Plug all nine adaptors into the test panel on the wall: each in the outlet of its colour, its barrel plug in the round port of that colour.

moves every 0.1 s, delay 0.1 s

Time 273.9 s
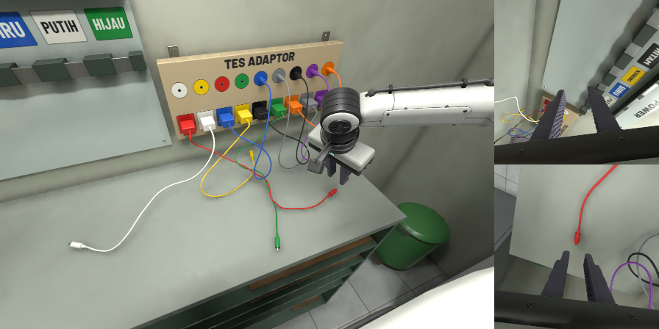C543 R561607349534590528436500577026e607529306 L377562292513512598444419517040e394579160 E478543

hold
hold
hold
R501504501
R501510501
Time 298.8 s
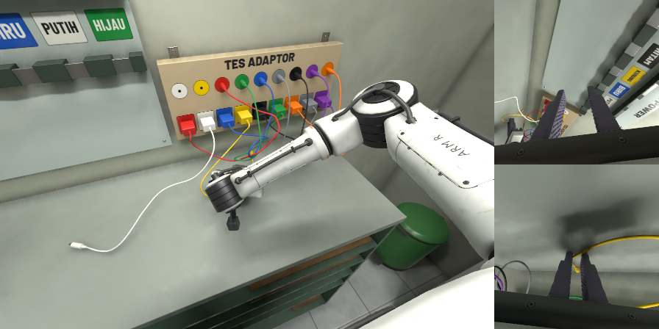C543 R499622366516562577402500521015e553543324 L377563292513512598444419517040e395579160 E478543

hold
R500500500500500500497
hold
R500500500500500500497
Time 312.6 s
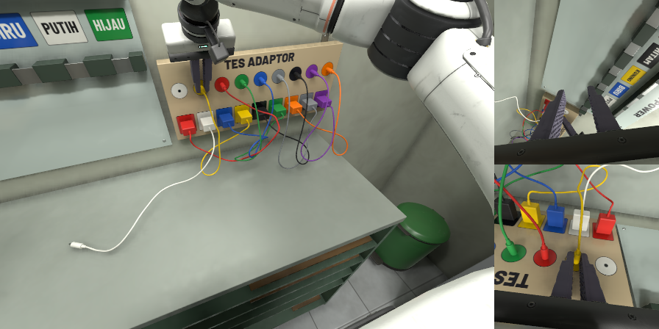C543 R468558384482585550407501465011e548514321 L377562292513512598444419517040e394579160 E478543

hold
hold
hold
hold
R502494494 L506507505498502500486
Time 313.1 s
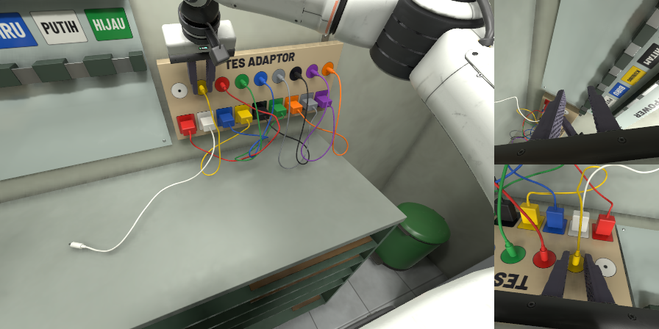C543 R469559383481584550407500465026e549514320 L377562292513512598444419517040e395579160 E478543

R505487488 L513515511496504499500
R510478481 L524520519493507499500
R517475476 L534523524491510499500
R527484478499499500500e532490496 L538521524489512500500
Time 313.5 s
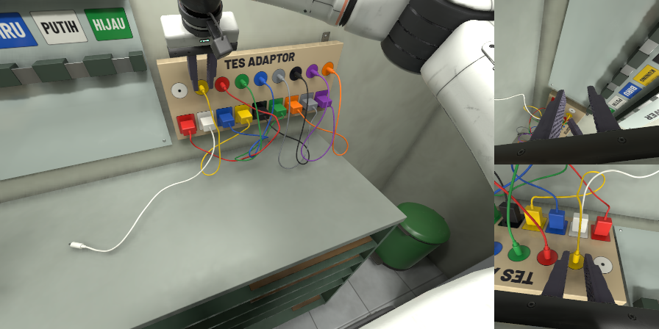C543 R471553378481584550407500464026e553511320 L383568297519517597444421525040e390576162 E478543

R535496482e539496496 L540518522488513501500
R536505487499499500500e538503497 L538515518488512502500
R532510492499498499500e533507497 L532513513489510503500e483482529
R529512495498498499500e530508496 L528511510489510504500e492506532
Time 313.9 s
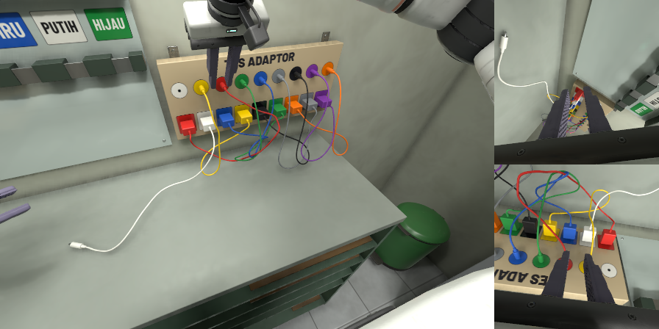C543 R484550370480584550407500463026e569509318 L400576307536533587452427548026e377561173 E478543

R530514496498498499500 L530512510489511506500e498521540
R537518497499498499500 L534516509486512509500e499520547
R543522497498497499500 L535521508484513512500
R546523496498497499500 L530524505483514515500
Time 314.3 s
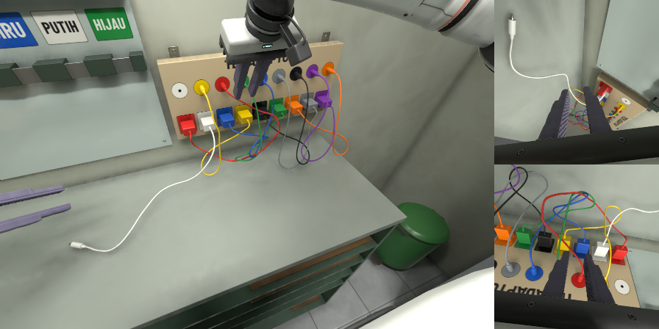C543 R499556368480585548408501460026e584514316 L413583312545552573468434568026e375567190 E478543

R546523496498497499500 L522526502483513518500
R546523496498497499500 L510528498484511521500
R546524495498497500500 L499529497485509523500
R544523495498497500500 L489528496486506524500
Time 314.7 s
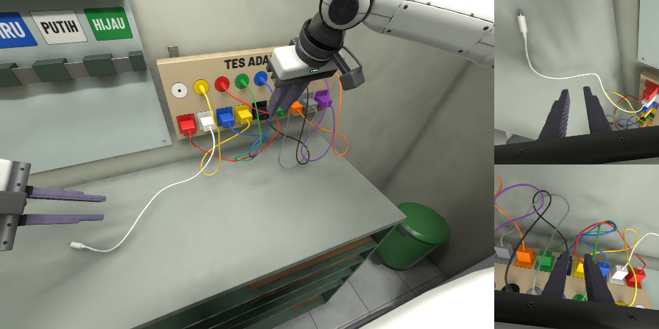C543 R519566367478587545410500456026e602523309 L423594313539579547498449586026e377568214 E478543

R541521496499498499500 L480525496488504525500
R535517497499499499500 L471521497489503526500
R528514498499499499500 L465517498490501527500
R520510499 L460512499492499527500
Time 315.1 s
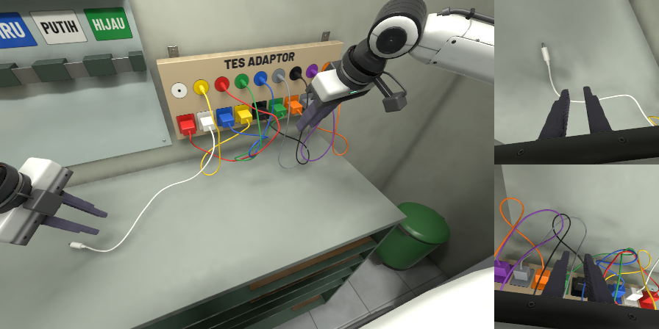C543 R537575365477587543412500453026e615530298 L415605311509596528520471594026e379565228 E478543

R513507499 L457506499493498527500
R506503499 L455500499494497527500e503486515
L457496500496496525500e501481513
L466496502498497520500e499482508
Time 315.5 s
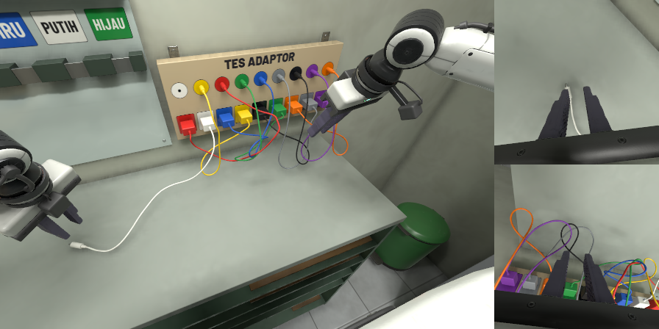C543 R543579365477588542412500452026e619532294 L396608311469594516525492596026e381560236 E478543

L477500502499498514500e500486507
L489507501500498507500e500491504
L496511500500499502500e500498501
L500508500
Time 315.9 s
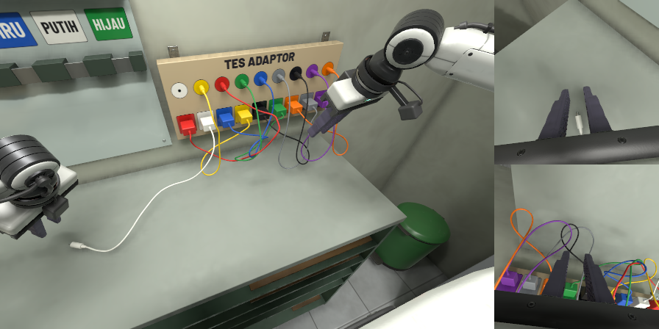C543 R543579365477588542412500452026e619532294 L385609311448585512522500598026e381554239 E478543

hold
hold
L501501499
L507503497500499500500
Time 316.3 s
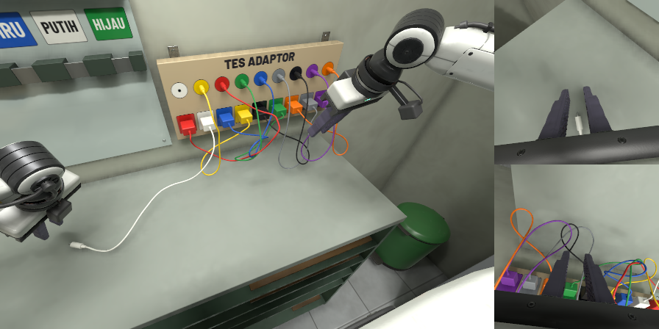C543 R543578365477588542412500452026e619532294 L385610311448585512522500598026e381554239 E478543

L514506495500498500500
L522511493500496500500e506500509
L526515491500495500500e507494513
L521517493500496500500e506495511
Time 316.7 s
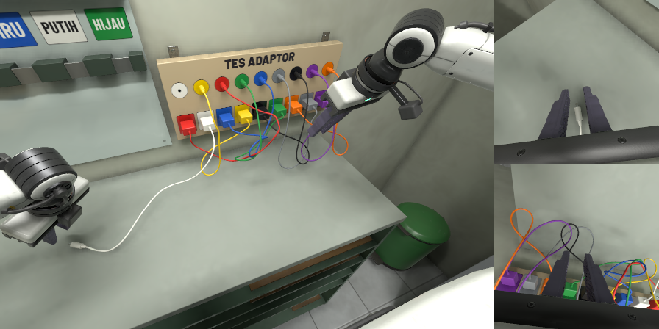C543 R543579365477588542412500452026e619532294 L391614309448585510519500598026e383555241 E478543

L513518496e505502506
L505515498500499499500e503505502
L502511499
L500506500
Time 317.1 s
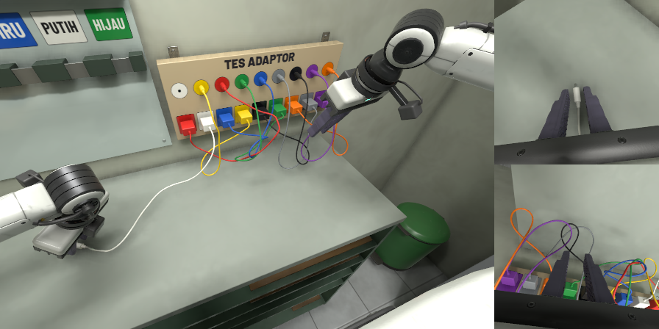C543 R543579365477588542412500452026e619532294 L397621307448585508515500599026e385555244 E478543

hold
hold
R500500500 L500501500500500500474
hold
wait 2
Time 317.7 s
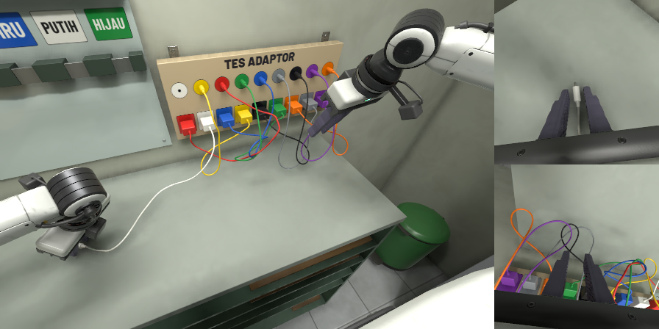C543 R543579365477588542412500452026e619532294 L397622307448585508515500599026e385556244 E478543

hold
hold
hold
hold
L500490500
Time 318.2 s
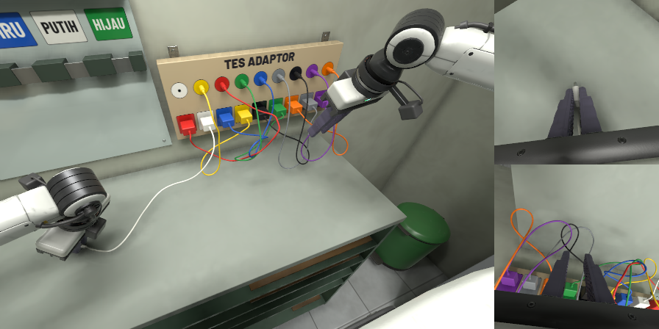C543 R543578365477588542412500452026e619532294 L397622307448585508515500599010e385556244 E478543

L500477501
L503462504501501499500e496477502
L507453509502504498500e495460503
L516454521506509495500e498461504
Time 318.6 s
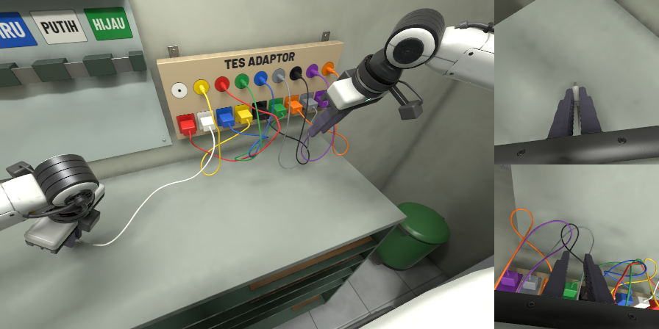C543 R543578365477588542412500452026e619532294 L398613308449585509516499599010e384551244 E478543

L525460533509513492500e500474503
L531469540511516490500
L535474542513518489500
L537477540514519489500
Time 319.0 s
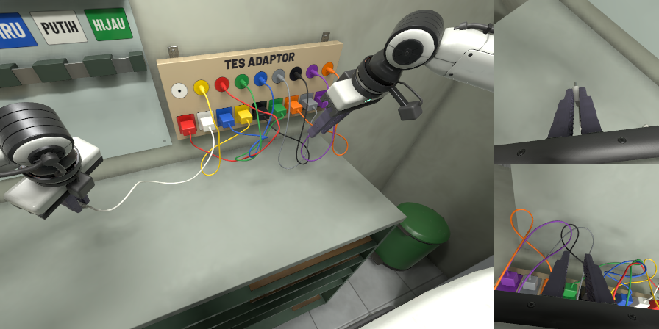C543 R543579365477588542412500452026e619532294 L408595321461588528532485593010e384538246 E478543

L538477538514519489500
L539476535514519489500
L540474533514519488500
L540472530514519488500
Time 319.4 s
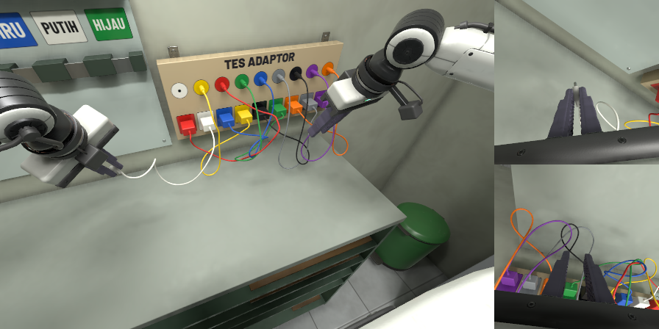C543 R543579365477588542412500452026e619532294 L424584337487584553552460576010e384539246 E478543

L541469528514519488500
L542467526514518489500
L542465525514517490500
L540467528512516490500
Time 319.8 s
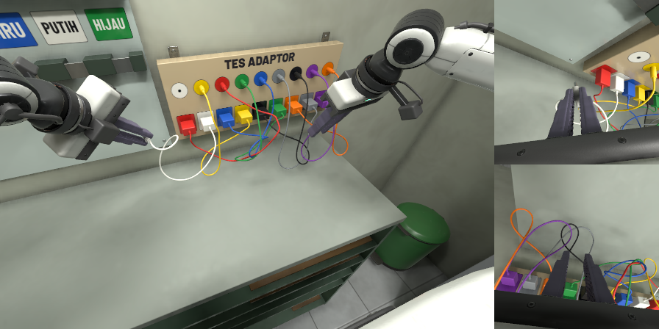C543 R543579365477588542412500452026e619532294 L442571350518570569561437548010e385542247 E478543

L536470532510514491500
L524480535507510494500
L512492534505505497500
L503500527
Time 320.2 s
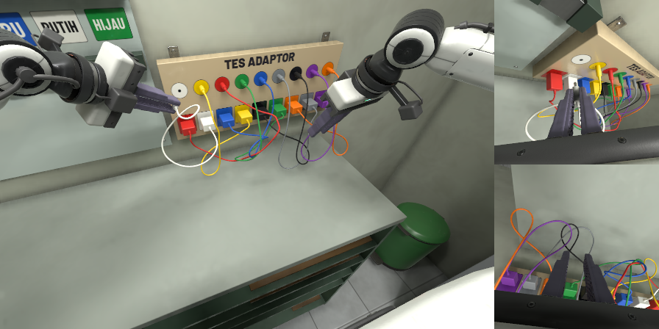C543 R543579365477588542412500452026e619532294 L457558364540557572560425526010e392543255 E478543

L498503519
L498502509
hold
L499500500
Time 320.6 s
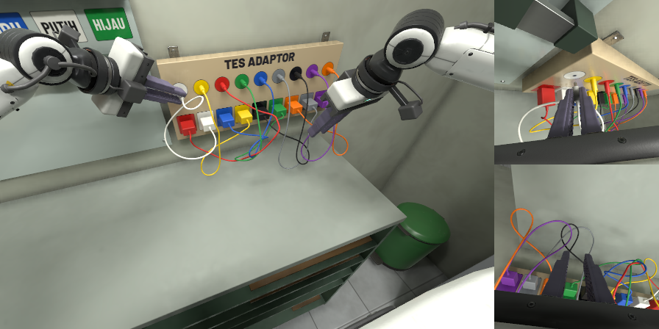C543 R543579365477588542412500452026e619532294 L457559373542554573560423523010e397544259 E478543

hold
L500500500
hold
L500500500
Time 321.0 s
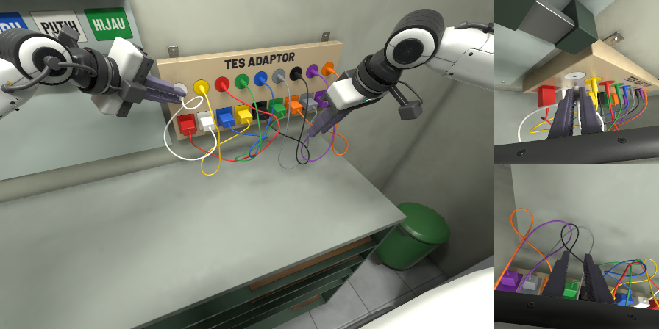C543 R543579365477588542412500452026e619532294 L457559373541554573560423523010e397544259 E478543

L499499502
L498498504499501500500
L497498505
L497499506
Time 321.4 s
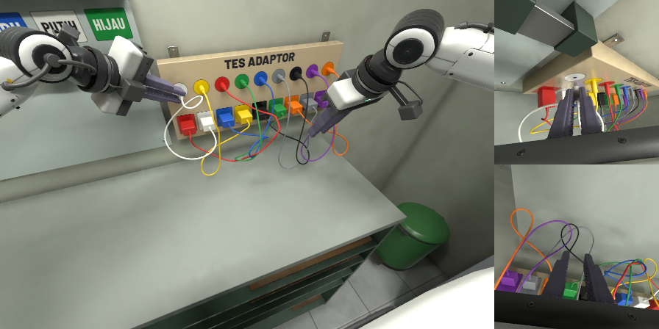C543 R543579365477588542412500452026e619532294 L457558374542555572560424523010e398543260 E478543

L498500506
L498500506
hold
L498499502501499500500
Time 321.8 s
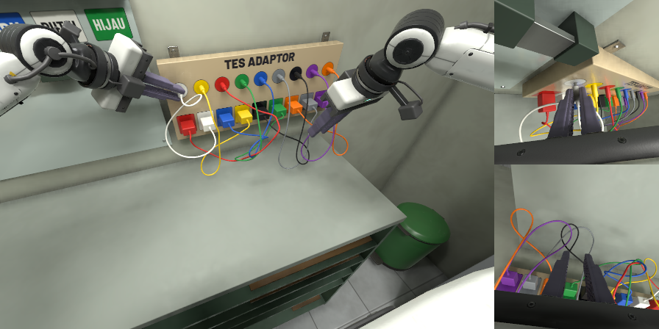C543 R543579365477588542412500452026e619532294 L456558376542555572560424523010e399543262 E478543

hold
hold
L498499503
L497499505
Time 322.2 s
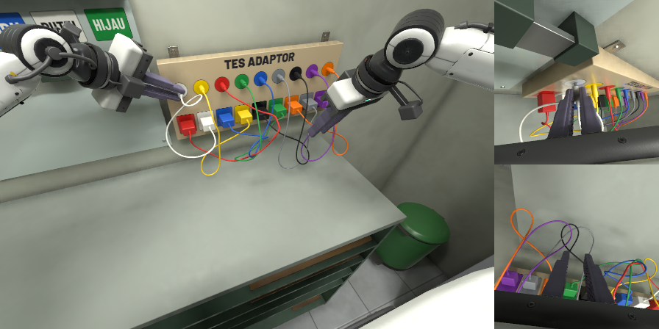C543 R543579365477588542412500452026e619532294 L456558376542555572560424523010e399543262 E478543

L496499507
L495499508
L495499509
L494499511
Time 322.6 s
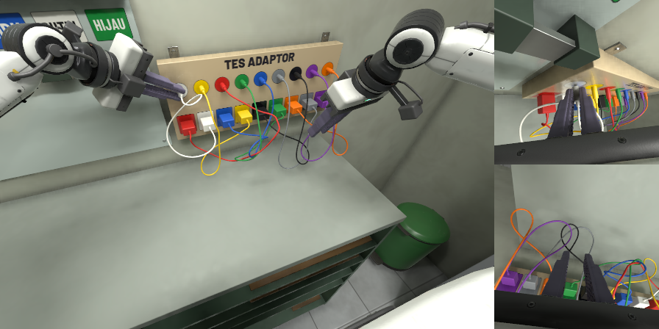C543 R543578365477588542412500452026e619532294 L456558377543556571560424524010e400543263 E478543

L494499512
L494499511
L493499513502498500500
L492499515502498500500
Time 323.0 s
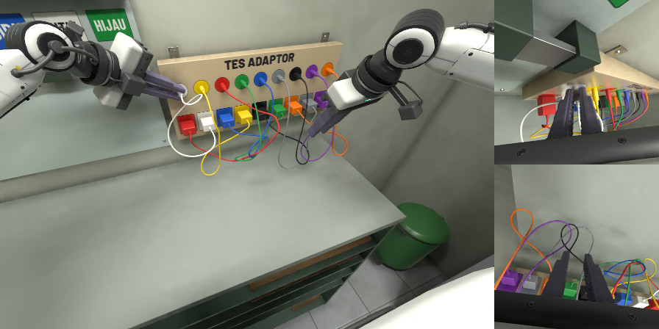C543 R543578365477588543412500452026e619532294 L455559379544556570560424524010e402543264 E478543

L500502502500500500500
hold
hold
hold
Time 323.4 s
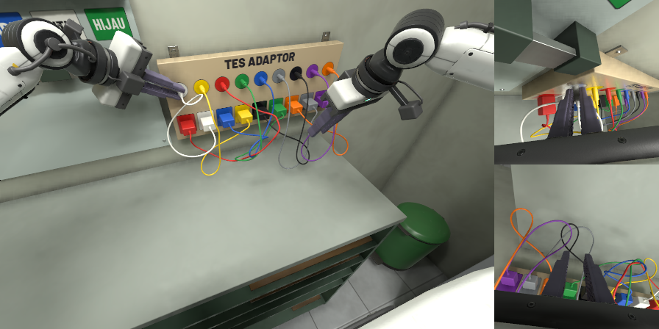C543 R543579365477588542412500452026e619532294 L456559378544557570560424523010e402542263 E478543

hold
L500502501500499500516
L501502500
L501502499
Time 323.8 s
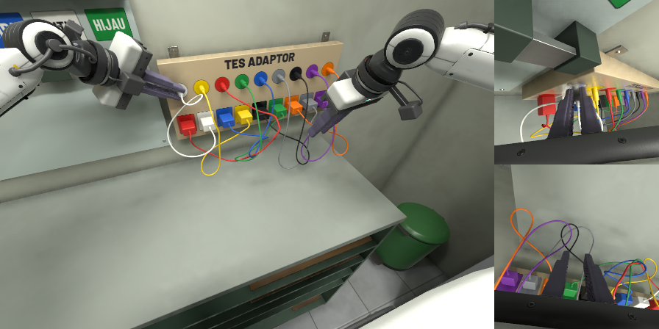C543 R543579365477588542412500452026e619532294 L455559378544556570560424524010e402543263 E478543

hold
hold
hold
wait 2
L498494493500500500524
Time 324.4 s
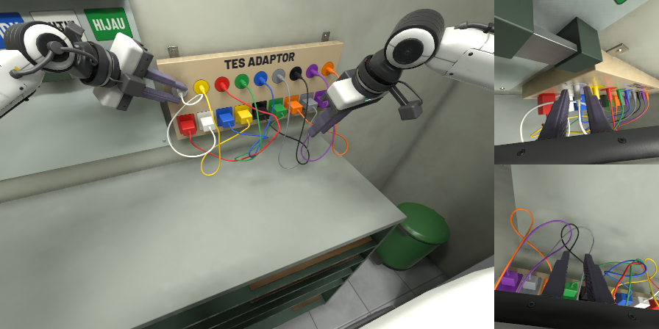C543 R543579365477588542412500452026e619532294 L456559378544557570560424524026e401543263 E478543

L495488484
L490482473
L484480465
L474484461499500501500
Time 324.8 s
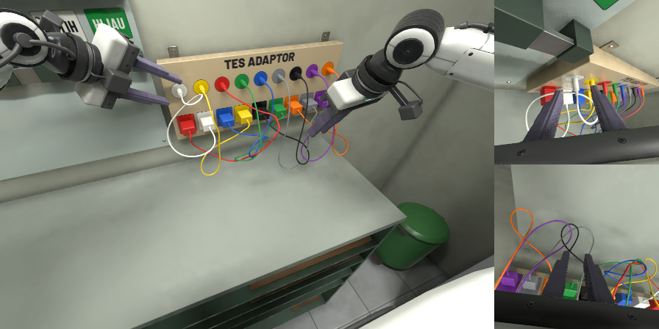C543 R543579365477588542412500452026e619532294 L453553369543556570560424524050e396542259 E478543

L465491461498501502500
L459498464498501503500
L457503466497500503500
L455506467497500504500
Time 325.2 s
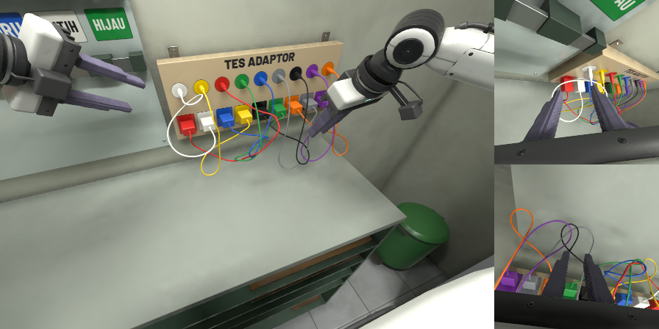C543 R543579365477588542412500452026e619532294 L437550352541559569563427525050e383541245 E478543

L454507468497501504500
L454508469497501504500
L455507470497500504500
L455507470497500504500
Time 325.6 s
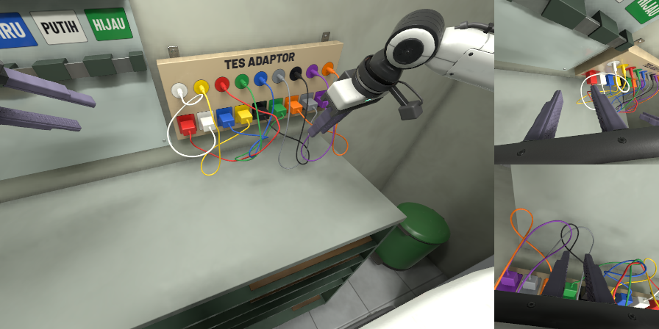C543 R543579365477588542412500452026e619532294 L417553338538564567567431528050e375542229 E478543

L455507469497500504500
L454508469497500504500
L454507470497500504500
L454507470497500504500
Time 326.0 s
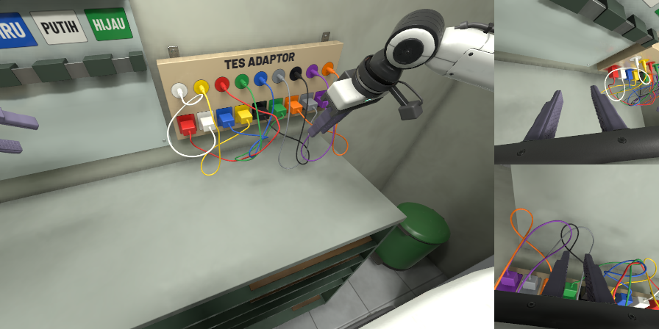C543 R543579365477588542412500452026e619532294 L397556324534569564571437531050e370542215 E478543

L455507470497500504500
L456507470498500504500
L458507472498499503500
L464506475498499502500
